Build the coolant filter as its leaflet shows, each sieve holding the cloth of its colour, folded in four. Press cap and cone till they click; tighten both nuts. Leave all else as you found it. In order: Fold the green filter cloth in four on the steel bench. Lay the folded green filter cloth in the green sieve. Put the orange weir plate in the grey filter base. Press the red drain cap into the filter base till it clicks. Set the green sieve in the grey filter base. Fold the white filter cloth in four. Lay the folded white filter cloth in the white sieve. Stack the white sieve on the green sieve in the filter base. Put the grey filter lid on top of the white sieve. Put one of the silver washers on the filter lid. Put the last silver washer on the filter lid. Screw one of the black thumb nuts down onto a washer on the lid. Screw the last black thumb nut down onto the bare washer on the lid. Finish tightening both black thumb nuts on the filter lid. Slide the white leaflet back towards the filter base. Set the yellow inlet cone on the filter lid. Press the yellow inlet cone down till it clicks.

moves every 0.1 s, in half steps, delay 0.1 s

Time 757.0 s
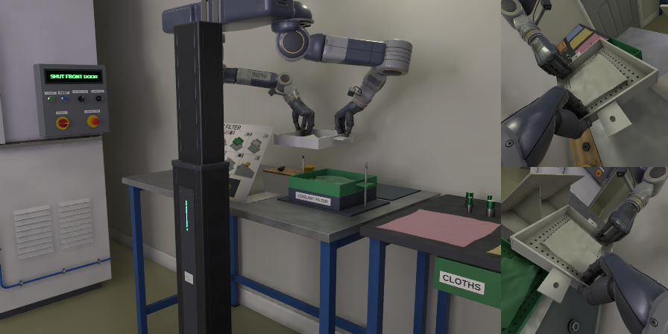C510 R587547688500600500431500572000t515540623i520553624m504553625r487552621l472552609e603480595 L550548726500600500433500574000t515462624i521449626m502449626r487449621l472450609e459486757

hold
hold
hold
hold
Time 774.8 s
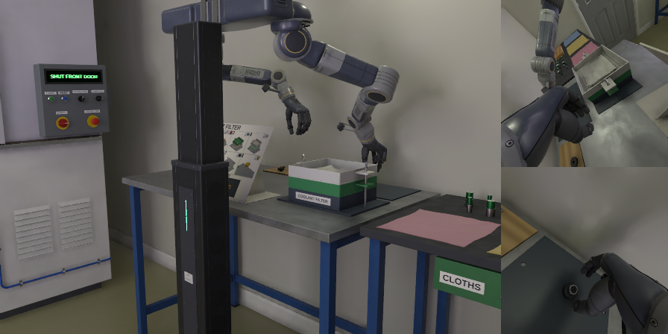C510 R617582699500600500573500568054t515513624i524581625m506582626r490540566l479539560e598499607 L543544710497600497433500574021t515471624i521436625m504435625r488435621l473433609e456483758

R500536497
R500544497
R500542497501500498500
R500532497
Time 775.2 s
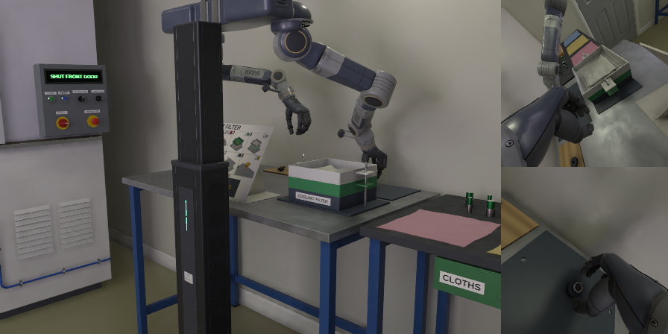C510 R617590698500600500573500568054t515513624i524581625m506582626r490540566l479539560e596503609 L543544710497600497433500574021t515471624i521436625m504435625r488435621l473433609e456482758

R498520496
R498514496
R498514499e499502512
R497516500
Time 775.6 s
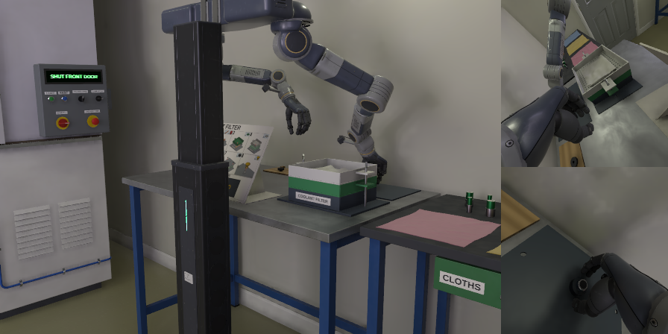C510 R617595698500600500573500568054t515513624i524581625m506582626r490540566l479539560e594507610 L543544710497600497433500574021t515471624i521436625m504435625r488435621l473433609e456483758

R498514499
R498508499
hold
hold
